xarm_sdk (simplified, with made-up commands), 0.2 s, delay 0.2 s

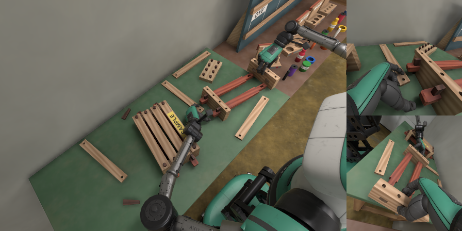R 459 -482 75, 0 -2 -100, 16 99 -1, 22, tips 15 27 124, 23 64 126, 6 65 125, -10 43 56, -22 41 51. L 527 -87 21, -9 -69 -72, -98 17 -4, 54, tips 15 0 125, 16 -93 126, 6 -43 74, -10 -40 66, -21 -39 59. Base. Camera 227 330 828, 42 -32 -85, -68 -73 -6
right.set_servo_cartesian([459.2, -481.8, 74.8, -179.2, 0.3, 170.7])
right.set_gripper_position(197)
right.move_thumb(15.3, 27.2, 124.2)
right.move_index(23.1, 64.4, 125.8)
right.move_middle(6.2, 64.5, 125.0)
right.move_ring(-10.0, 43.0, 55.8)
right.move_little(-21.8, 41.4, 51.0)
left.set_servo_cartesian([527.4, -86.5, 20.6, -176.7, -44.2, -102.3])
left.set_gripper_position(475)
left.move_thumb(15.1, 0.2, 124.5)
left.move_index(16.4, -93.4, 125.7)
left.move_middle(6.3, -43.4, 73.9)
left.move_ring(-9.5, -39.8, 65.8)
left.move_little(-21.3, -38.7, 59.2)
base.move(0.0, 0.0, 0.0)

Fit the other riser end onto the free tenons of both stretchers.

right.set_servo_cartesian([462.1, -482.2, 73.8, -179.2, 0.1, 170.8])
right.set_gripper_position(69)
right.move_thumb(18.3, 55.9, 113.4)
right.move_index(20.9, 46.5, 119.6)
right.move_middle(5.2, 51.8, 119.0)
right.move_ring(-10.1, 43.3, 55.6)
right.move_little(-21.4, 41.4, 51.0)
left.set_servo_cartesian([526.0, -87.1, -5.3, -182.0, -43.3, -98.5])
left.set_gripper_position(478)
left.move_thumb(15.1, 0.3, 124.5)
left.move_index(7.3, -93.5, 124.7)
left.move_middle(6.3, -43.5, 73.5)
left.move_little(-21.4, -39.2, 58.6)
